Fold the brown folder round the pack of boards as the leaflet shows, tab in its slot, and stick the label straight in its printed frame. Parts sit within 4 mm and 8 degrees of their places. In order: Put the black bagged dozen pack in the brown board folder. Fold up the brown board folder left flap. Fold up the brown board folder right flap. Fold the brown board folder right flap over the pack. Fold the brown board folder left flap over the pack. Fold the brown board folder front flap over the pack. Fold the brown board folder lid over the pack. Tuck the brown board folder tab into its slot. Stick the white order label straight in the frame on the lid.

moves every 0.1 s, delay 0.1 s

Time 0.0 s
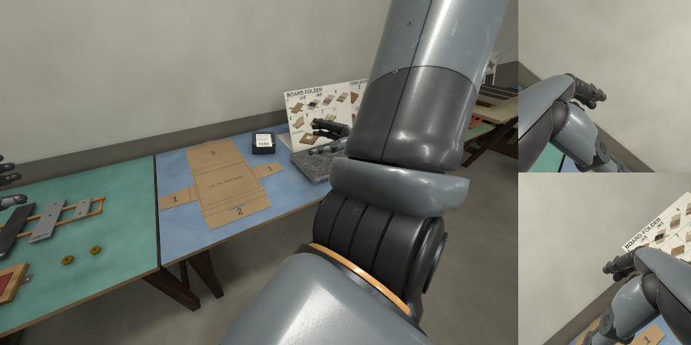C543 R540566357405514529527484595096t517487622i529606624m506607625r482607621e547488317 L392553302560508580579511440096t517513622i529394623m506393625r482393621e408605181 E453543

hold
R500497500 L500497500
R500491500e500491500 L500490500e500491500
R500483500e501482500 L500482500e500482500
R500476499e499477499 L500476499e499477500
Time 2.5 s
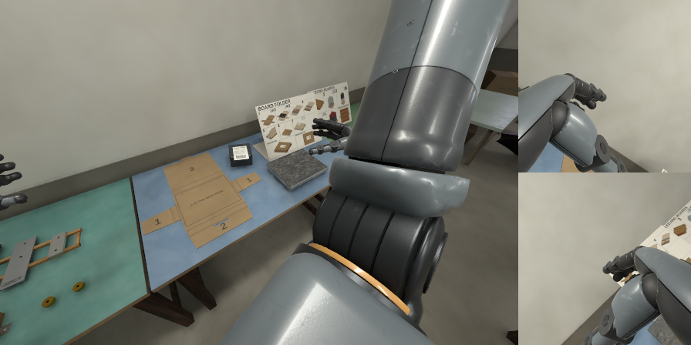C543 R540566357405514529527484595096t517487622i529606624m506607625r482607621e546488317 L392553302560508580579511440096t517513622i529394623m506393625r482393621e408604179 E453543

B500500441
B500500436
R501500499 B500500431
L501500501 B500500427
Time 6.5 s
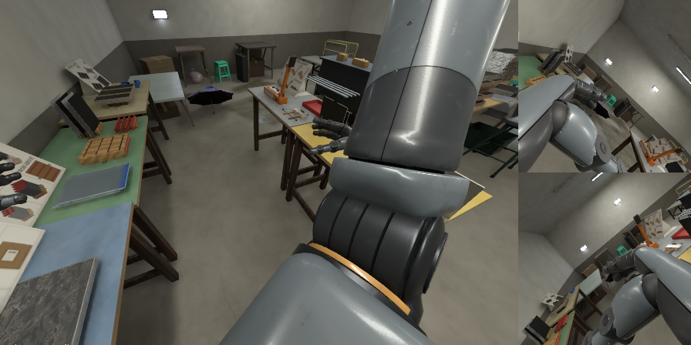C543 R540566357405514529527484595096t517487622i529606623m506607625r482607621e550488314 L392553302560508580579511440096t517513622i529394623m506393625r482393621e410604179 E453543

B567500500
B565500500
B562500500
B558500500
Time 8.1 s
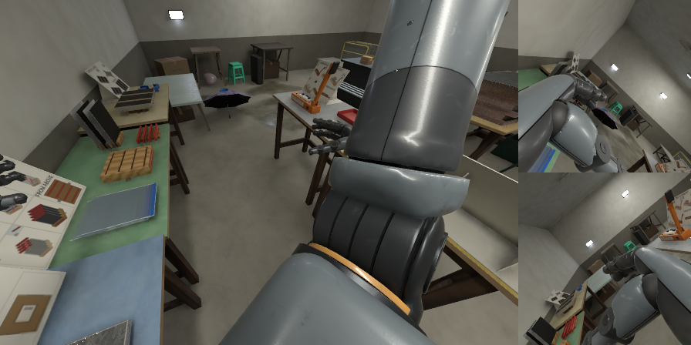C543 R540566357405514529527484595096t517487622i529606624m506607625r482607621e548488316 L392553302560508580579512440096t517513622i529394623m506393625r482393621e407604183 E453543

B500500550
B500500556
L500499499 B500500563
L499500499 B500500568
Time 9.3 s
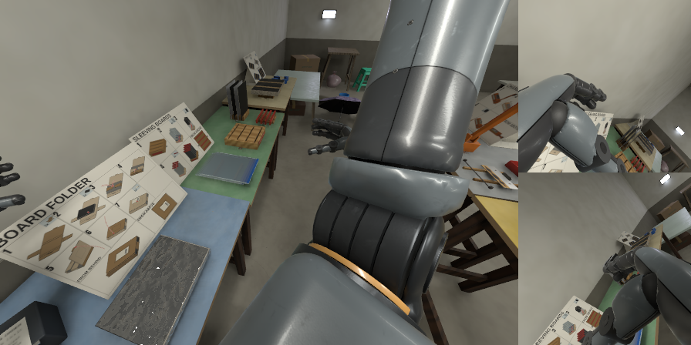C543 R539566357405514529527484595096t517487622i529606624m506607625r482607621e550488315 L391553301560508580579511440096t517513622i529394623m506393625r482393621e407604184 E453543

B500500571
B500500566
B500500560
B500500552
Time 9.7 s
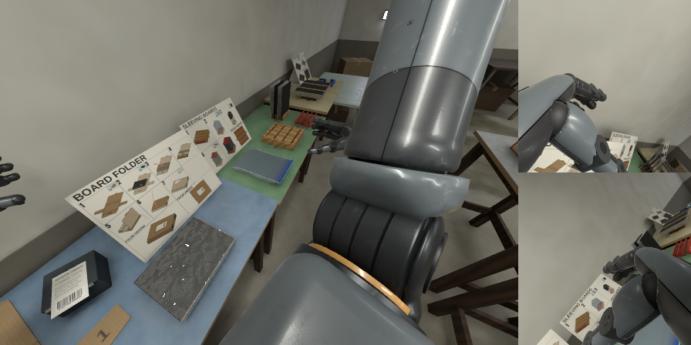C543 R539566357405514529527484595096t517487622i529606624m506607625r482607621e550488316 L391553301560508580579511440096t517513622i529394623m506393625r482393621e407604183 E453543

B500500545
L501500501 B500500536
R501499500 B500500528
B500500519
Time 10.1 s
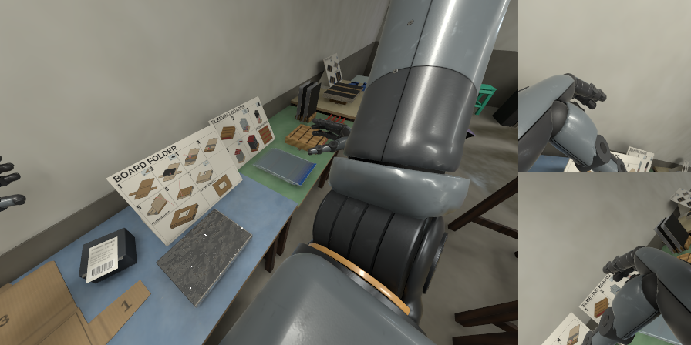C543 R539566357405514529527484595096t517487622i529606624m506607625r482607621e548488316 L392553301560508580579511440096t517513622i529394623m506393625r482393621e407604182 E453543

R501500500 L501499501 B500500510
R502501499
hold
R501500500
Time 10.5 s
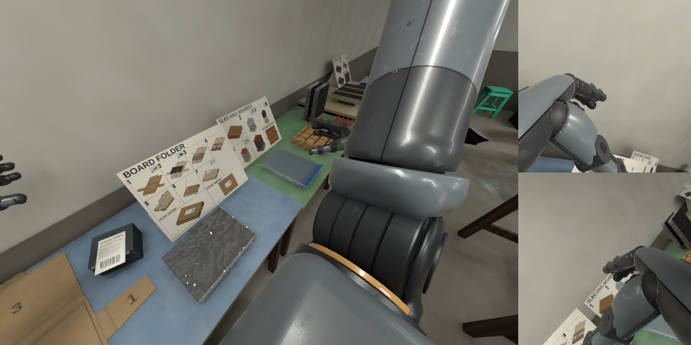C543 R540566357405514529527484595096t517487622i529606624m506607625r482607621e547488317 L392553302560508580579511440096t517513622i529394623m506393625r482393621e408604181 E453543

L500500500
hold
hold
hold
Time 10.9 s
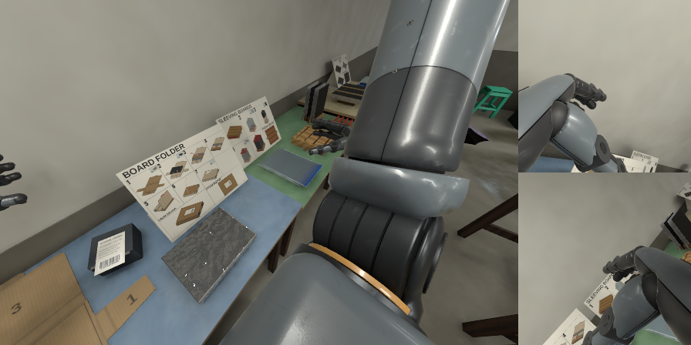C543 R540566357405514529527484595096t517487622i529606623m506607625r482607621e547488317 L392553302560508580579511440096t517513622i529394623m506393625r482393621e408604181 E453543

E502500
E517502
E544505
E577509
E608512
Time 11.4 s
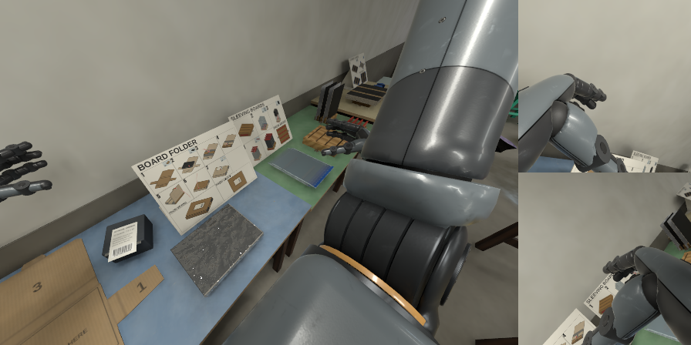C544 R553566352409514539537484591096t517487622i529606623m506607625r482607621e556488311 L400553313568508573572511432096t517513622i529394623m506393625r482393621e403604192 E459544

E629514
E638515
E633514
E615513
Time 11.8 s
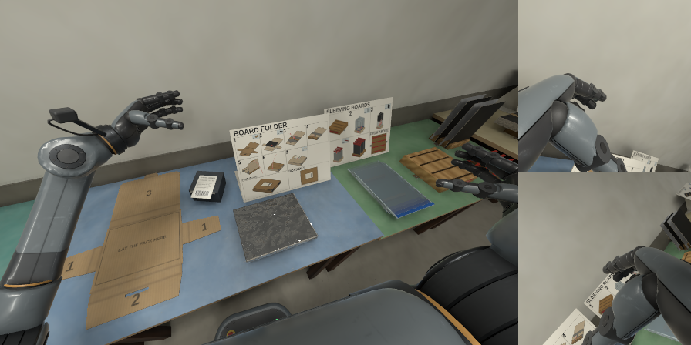C548 R609565307443514581580484558096t517487622i529606623m506607625r482607621e591487271 L459552355596508526525511404096t517513622i529394623m506393625r482393621e397603250 E491548

E585509
E550506
hold
hold
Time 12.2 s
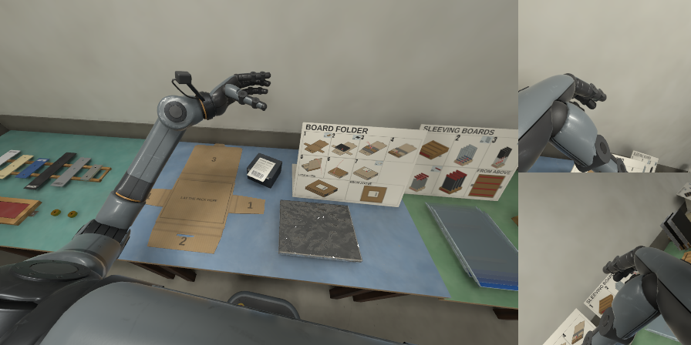C550 R629564264476514596595484526096t517487622i529606624m506607625r482607621e599486237 L505551362599508491490511401096t517513622i529394623m506393625r482393621e410602286 E511550

hold
hold
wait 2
R518498502489505497500t500503501i500497501m500497500r500497500 L509494490497504492500t500497501i500503501m500503500r500503500
R538495505478511494500i500498501m500499500r501494500e469487538 L518487480495507484500i500502501m500501500r501506500
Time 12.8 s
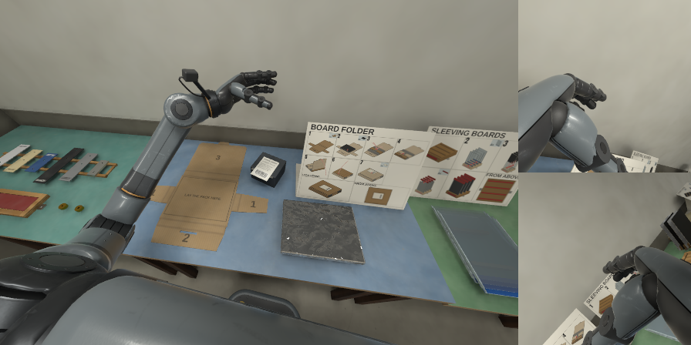C550 R630564262477514596596484525096t517487622i529606624m506607625r482607621e599486235 L507551362599508489488511401096t517513622i529394623m506393625r482393621e411602287 E512550

R551494509470515492500t500513503i500493502m500496500e459490554 L524483475493510478500t500487503i500507502m500504500r501506500
R555494512466517491500t500503501i499494501m500496500e455498559 L526481472492511475500t500497501i499506501m500504500r500503500
R553495513466520490500t500503500i500496500m500495500r500497500e453506559 L523478473489511473500t500497500i500504500m500505500r500503500
R547497513468521489500t500501499i500501498m500495500r500496500 L517476475487510472500t500499499i500499498m500505500r500504500
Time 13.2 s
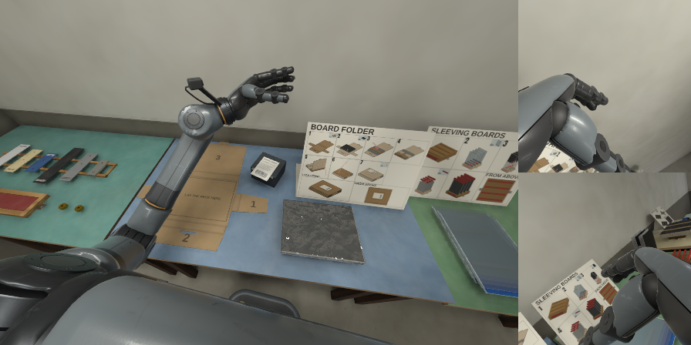C550 R651563265499554584597482513088t517496624i528597626m506603625r483601621e583482256 L517543351594476476477507403088t517504624i528403626m506397625r483399621e425612283 E512550

R542498513470521489500i500503498m500495500 L513478480485510473500i500497498m500505500
R540500512470522488500t500503500m500495500r500496500 L511481485483509474500t500497500m500505500r500504500e533512483
R535507505471523487500t500501500i500500499m500499500 L510489493480508477500t500499500i500500499m500501500e517506488
R532512498473525485500t500508501i500497501m500498500r500497500 L510499501477508481500t500492501i500503501m500502500r500503500e514505488
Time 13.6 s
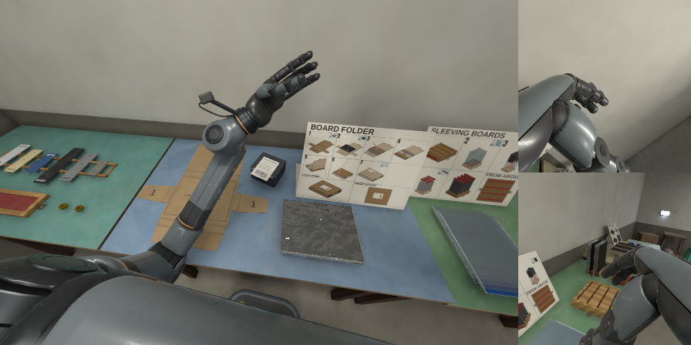C550 R671564268532583546594467494083t517497623i528597625m506597625r483597621e566493280 L522532342572435474464497407083t517503624i528403625m506403625r483404621e442620275 E512550

R529512494477523483500t500502500i500498500m500498500 L511513512475505487500t500498500i500502500m500502500e507503492
R526510493479519481500t500502500i500498500m500499500r500497500 L512522520474502492500t500498500i500502500m500501500r500503500
R523505494482514479500t500511500i500493500m500496500 L512516516476502490500t500489500i500507500m500504500
R520502496484511476500t500503500i500498500m500495500r500496500 L511504508477504484500t500497500i500502500m500505500r500503500
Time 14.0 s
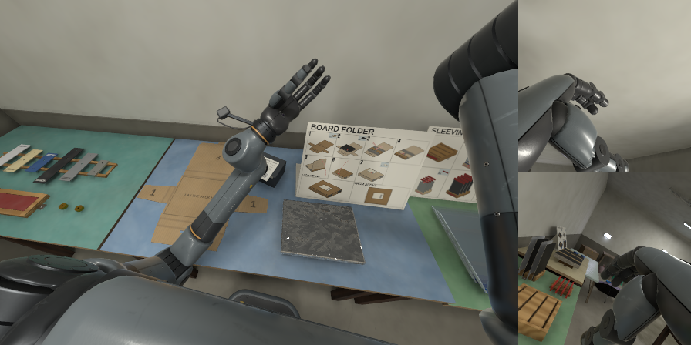C550 R685568264560580500578441481077t517501624i528594625m506595625r483593621e560519298 L526535347554416498454473415077t517499624i528406625m506405625r483407621e444621273 E512550

R516502497486507476500i500497500 L511497501477506481500i500503500
R512503500488504476500t500502500i500498500r500497500 L512495495477507480500t500498500i500502500r500503500
R507502503489502476500t500500499i500500499m500498500 L512498493476508481500t500500499i500500499m500502500
R503502507490500476500t500502500i500497500m500496500r500497500 L512502494475509482500t500498500i500503500m500504500r500504500e509498503
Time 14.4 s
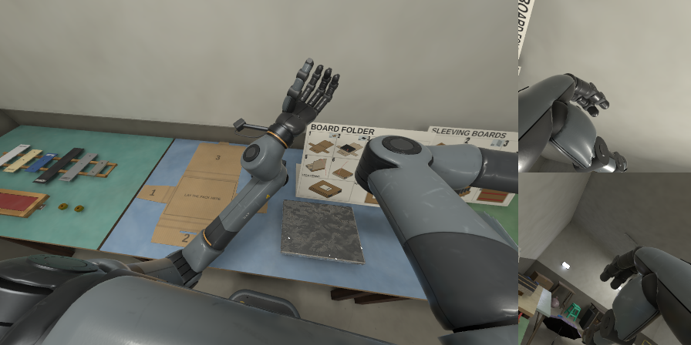C550 R693567262582552477551414489068t517506624i527590625m506590625r484589621e558563301 L530536350530408526438460432068t517494624i527410625m506410625r484410621e452621270 E512550

R497499514491495476500i500499500m500499500 L512504496475510483500i500501500m500501500e502496511
R491498519492490476500t500508500i500495500m500497500r500496500 L511505496475511483500t500492500i500505500m500503500r500504500e499495515
R488498522492487477500t500501500i500498500r500498500 L510505495476511483500t500499500i500501500r500502500e498495516
R486498524492485477500t500502500i500495500m500495500r500497500 L510504494476511482500t500498500i500504500m500505500r500503500e499494517
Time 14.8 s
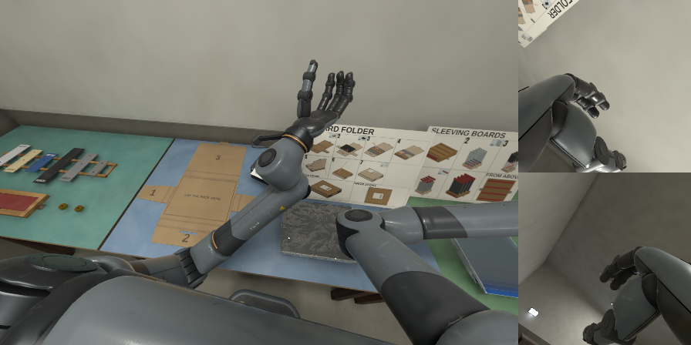C550 R693565267596516477517402503062t517509624i527587625m506587625r484586621e557599283 L535538349512419557419459459062t517491624i527413625m506413625r484414621e455620273 E512550

R478503531491480478500t500504500i500497500m500498500 L509508496476510483500t500497500m500502500e497494516
R470509537488475480500t500499500i500499500r500499500e512541411 L507513498477510485500t500501500i500501500r500501500e494494515
R464514540486471481500t500499500i500499500m500499500r500497500e522530400 L506516500476510485500t500501500i500501500r500502500e491494515
R462516540486468483500t500507500i500495500m500496500r500496500e531514404 L506517500475511484500t500494500i500504500m500503500r500504500e490493515
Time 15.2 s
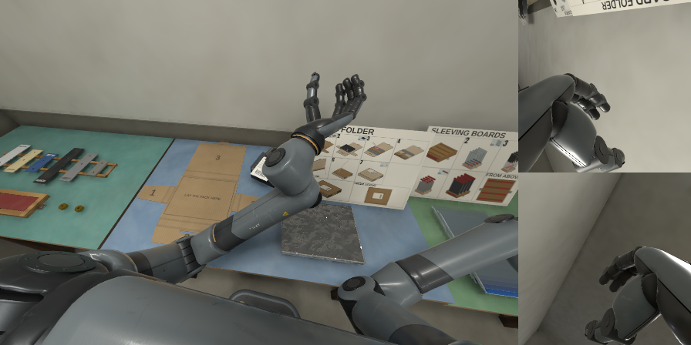C550 R683564282598483506482403517055t517513624i527583625m506584625r484584621e559620251 L538543348504442582405473486055t517488624i527416625m506416625r484417621e453618280 E512550

R459522537484466486500t500503500i500496500e535500412 L506523499474511485500t499500500i500501500m500501500r500501500e486494513
R456527534482465489500t500506500i500496500r500496500 L506531499473510486500t500496500i500505500m500505500r500504500e482495511
R456528529481464492500t500499500i500499500r500499500 L504535499473510487500t500496500i500503500m500502500e486500500
R456528526479463495500t500502500i500498500m500499500r500497500 L504536500472510487500t501487498i499507499m500504499r500504500e492506488
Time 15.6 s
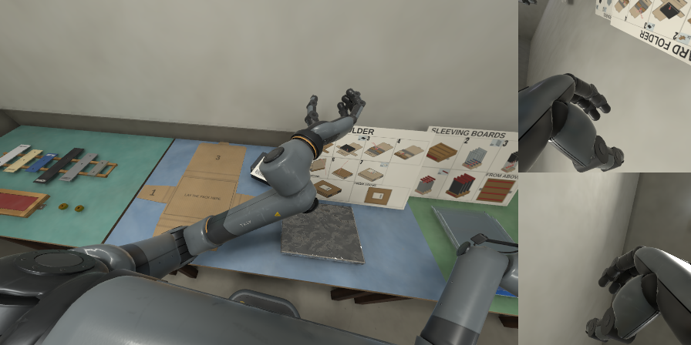C550 R665572300578471555452415522048t517516624i527579625m506580625r485579621e572622214 L541554349509477597400495508052t517486624i527419625m506418625r484419621e447615286 E512550

R457529519477464498500t500510498i500494499m500496499 L502538497472509488500t500498500i500503500m500503500r500503500
R458531513476465501500t500503500i500496500m500496500r500496500 L500542493473508489500t500497500i500503500r500504500
R460529506474467505500i500497500m500495500 L498545492474508491500t499502500i500500501m500500501r500501500
R462527501471469508500t500503500i500498500m500499500r500496500 L497546493473507491500t500499500i500504500m500505500r500503500
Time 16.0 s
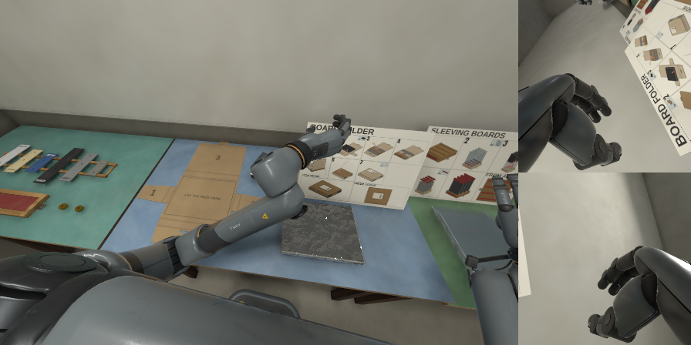C550 R644586311536493593438423518037t517522623i526575624m506577624r485576621e592606192 L543574347521515596404519518040t517480624i526424625m506423624r485424621e443619278 E512550

R463519500469471511500t499500500i500499500m500499500r500499500 L494545491474506492500t500497500i500503500m500502500
R464510502468473513500t500502500i500499500m500499500r500497500 L490544488475505493500t500501500r500501500
R459500511470475513500t501508498i500495499m500496499 L488543486475504494500t500501500i500501500m500501500r500503500e480502480
R452494521472477511500t500503500i500497500m500497500r500496500 L487542485476504495500t500494499i500505499m500503499r500504500e479501482
